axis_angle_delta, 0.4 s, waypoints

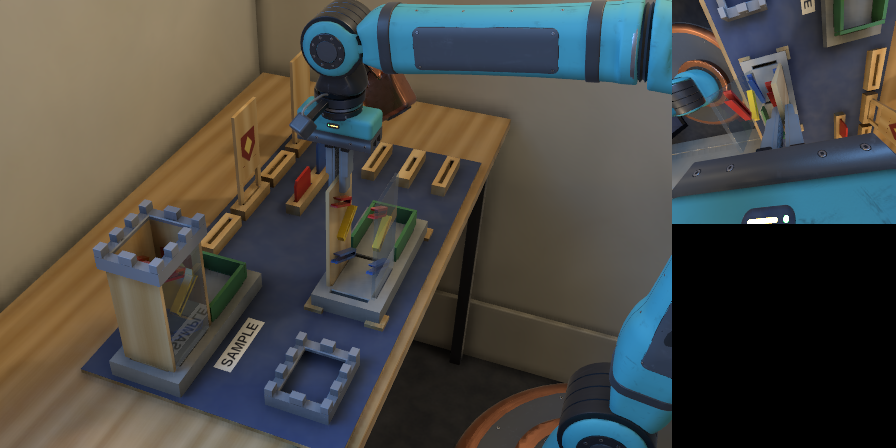R 512 21 206, 0 0 -100, 100 4 0, 5. Camera 120 890 842, 33 -73 -60, -91 -42 0

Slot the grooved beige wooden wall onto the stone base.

position: 0.0 -0.1 -0.4; rotation: 0.86 -0.51 -0.01 0.1; gripper: 0.0
